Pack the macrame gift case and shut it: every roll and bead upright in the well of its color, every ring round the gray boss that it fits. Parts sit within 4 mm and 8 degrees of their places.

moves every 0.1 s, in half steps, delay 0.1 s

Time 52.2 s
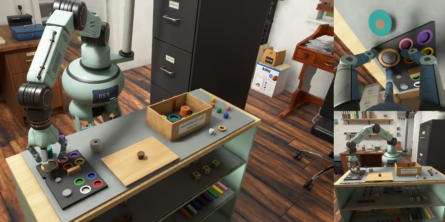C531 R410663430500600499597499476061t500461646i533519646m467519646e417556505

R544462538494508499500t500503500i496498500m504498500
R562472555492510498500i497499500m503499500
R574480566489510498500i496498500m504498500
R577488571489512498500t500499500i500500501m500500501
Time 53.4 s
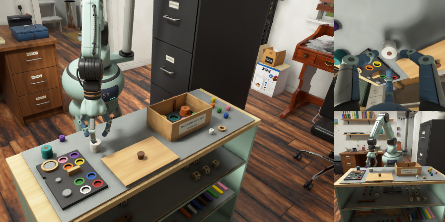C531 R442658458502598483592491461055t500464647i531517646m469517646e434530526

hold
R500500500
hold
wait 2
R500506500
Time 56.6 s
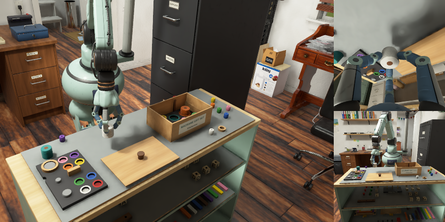C531 R457648466501598482589491456039t500473646i524514646m476514646e439524536

R587462542502508499500
R587464539500508500500
R588464541500508500500
R587464542502508499500
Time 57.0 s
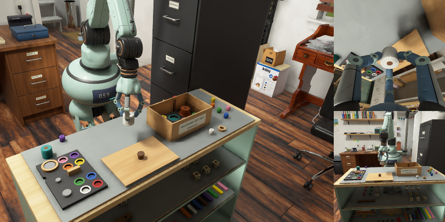C531 R476640475499598482586491450039t500473646i524514646m476514646e445521544

R589468542502508499500
R591474541502508499500i489492496
R592484543502508499500
R590494544502508499500
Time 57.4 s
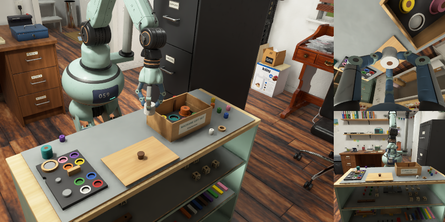C531 R496634484498598483583492445039t500473646i524514646m476514646e451521548

R585510540500506500500
R579530537499506498500
R563554528501506497500
R544568519502506499500
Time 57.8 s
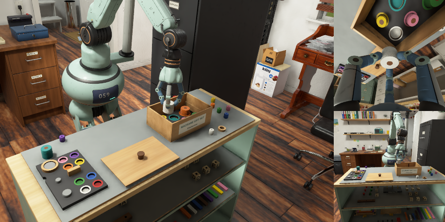C531 R511638491498598482580491441039t500473646i524514646m476514646e458524549

R526568511
R513558506499504498500
R504540502
R501526502
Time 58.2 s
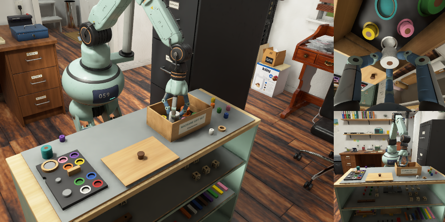C531 R516653493497598482578491438039t500473646i524514646m476514646e467532544

R500512500
hold
hold
hold
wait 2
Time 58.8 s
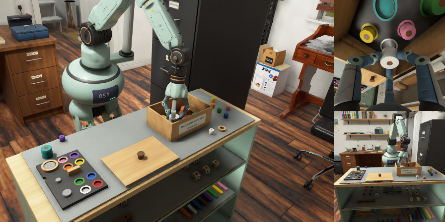C531 R516654493497598482578491438039t500473646i524514646m476514646e468533544

hold
R500508500
R498516501
R498526501
R498532501
R500530500
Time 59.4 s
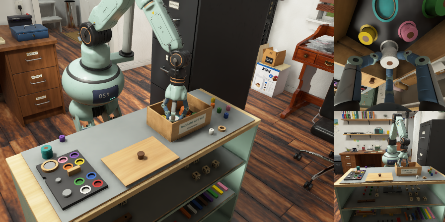C531 R516658494497598483578491438039t500473646i524514646m476514646e470535542

R500522500
R500518500
R500516500t500507498i491494496m508494497
R500510500t500502499i497498499m503498499
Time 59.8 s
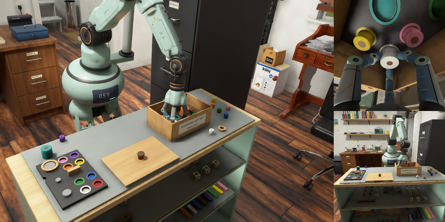C531 R516663494497598482578491438039t500473646i524514646m476514646e471538541

R500506500t500499500i501501500m499501500
Rt500497500i503502500m497502500
Rt500496500i504502500m497502500
hold
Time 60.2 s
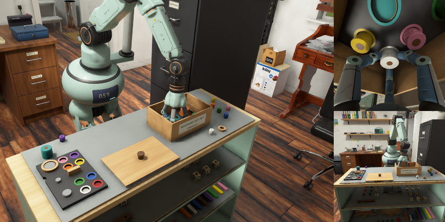C531 R516665494497598482578491438044t500471646i526515646m474515646e471538541

Rt500497500
R500498500
R500486500m499500500
R501472502
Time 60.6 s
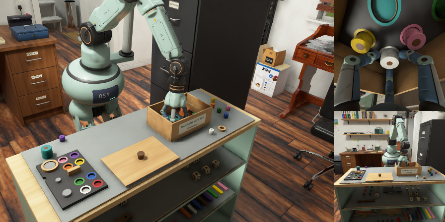C531 R516664494497598482578491438049t500467647i529516646m472516646e471537541

R502454503502500499500i500501500
R510438508503500501500t500505500i496498500m503498500
R530434516503500501500
R553438527504500500500t500505500i496498500
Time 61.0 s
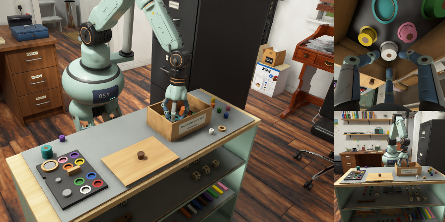C531 R518653495498599484578492438046t500469647i527516646m473515646e468532545

R573452539506500498500t500505500i496498500m503498500
R584464545506500498500i496498500m503498500
R592476550507500500500m503498500
R592484550507500500500i499499500m501500500
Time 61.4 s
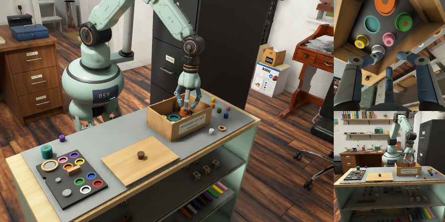C531 R534643504498599487578494438036t500475646i522513646m476513646e474534550

R592490550506500498500t500505498i495497498m505498498
R592496550506500498500t500501500i498499500m501500500
R593502552508500497500t500504499i495497498m505497499
R592510550508500497500t500497501i502501501m500500501
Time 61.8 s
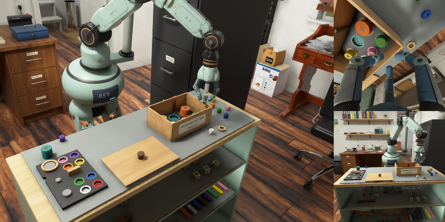C531 R554642515498600492578497437030t500478646i519511646m479512645e485544553

R591520548506500498500
R584532545505500497500t500497501m498501501
R574550540505500497500
R561562532505500497500
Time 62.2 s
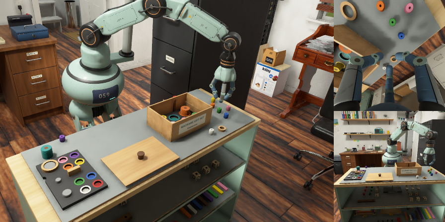C531 R573647525499600497578499437032t500475647i521512646m479512646e497560556

R539564520503500498500
R521558510503498498500
R509542503
R503528501
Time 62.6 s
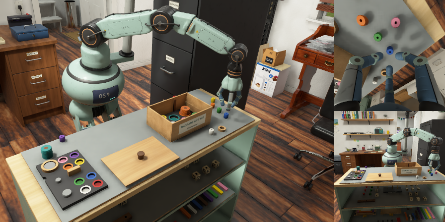C531 R581660530500600500578500438033t500475647i521512646m479512646e502573556

hold
R500504500
hold
hold
hold
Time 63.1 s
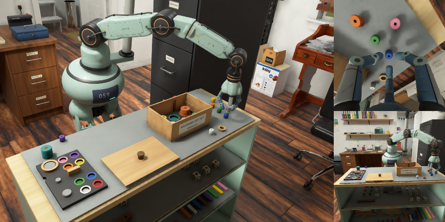C531 R581663530500600500578500438033t500475647i521512646m479512646e502573556

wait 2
R500510500
R499522498
R499528498
R500526500t500505500i496498500m503498500
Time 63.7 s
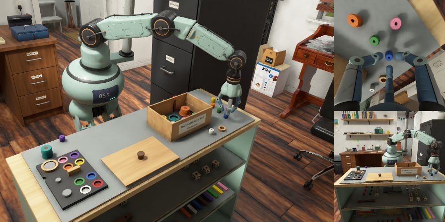C531 R581667529500600500578500438033t500475647i521512646m479512646e503575556

R500516500
R500506500t500505500i496498500m504498500
Rt500505500i496497500m504498500
Rt500505500i496497500m504498500
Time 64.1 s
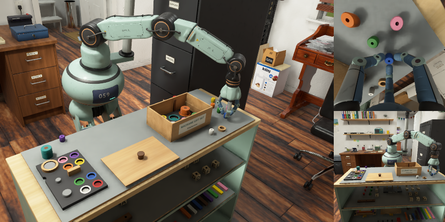C531 R581669529500600500578500438023t500481647i517510647m483510646e503577556

Rt500505500i496497500m504498500
Rt500501500i499500500m501499500
Rt500504498i495497497m504497498
R500502500t500507496i490494495m509495495
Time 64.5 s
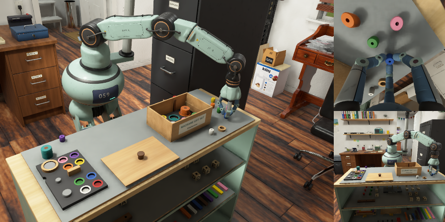C531 R581669529500600500578500438019t500484647i515509647m484509647e503576556

Rt500510495i487492493m512493493
hold
Ri488493494
hold
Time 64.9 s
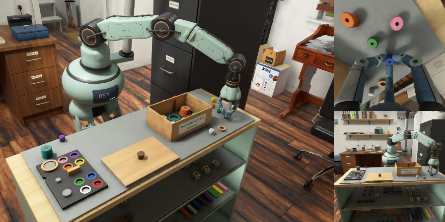C531 R581669529500600500578500438017t500485646i514508646m485509646e503577556

R500498500
R500488500
R500472500
R500450500
R497432499
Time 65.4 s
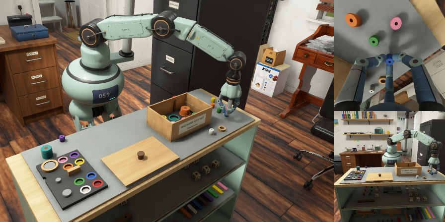C531 R581663529500600500578500438017t500485646i514508646m485509646e502573556

R492422495
R482422488
R462432470
R443442453
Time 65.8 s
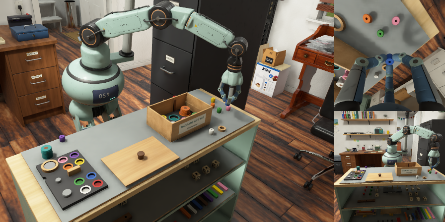C531 R577647526501600500578499438017t500485646i514508646m485509646e497561555

R429456441501502502500
R422470439
R421482437
R420488435
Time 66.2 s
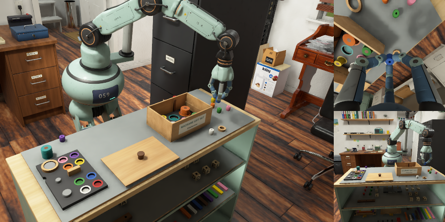C531 R561640513500600500578500437017t500485646i514508646m485509646e486548549

R418494432
R418498432
R419502433
R417504435
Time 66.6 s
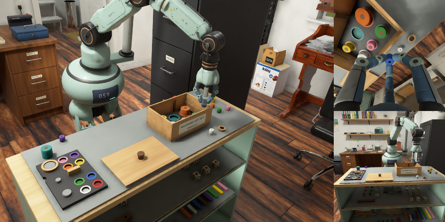C531 R543639499500600501578500437017t500485646i514508646m485509646e477541544

R417504435498500501500
R419504433
R420506435
R417506435
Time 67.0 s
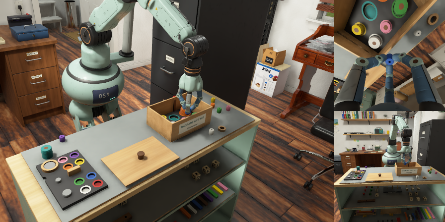C531 R525640484500600500578500437017t500485646i514508646m485509646e468538538

R419506433
R419506433
R419506433
R419506433
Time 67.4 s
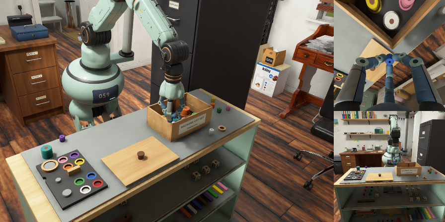C531 R507641470500600500578500437017t500485646i514508646m485509646e460538532

R417506435
R417504435
R419504433
R419506433
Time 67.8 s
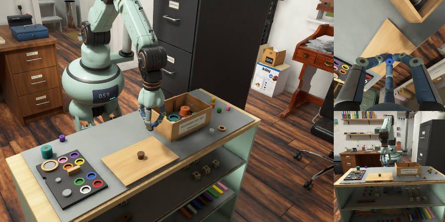C531 R489642455500600500578500437017t500485646i514508646m485509646e453540525

R416508433
R419506433
R420508435
R420512435
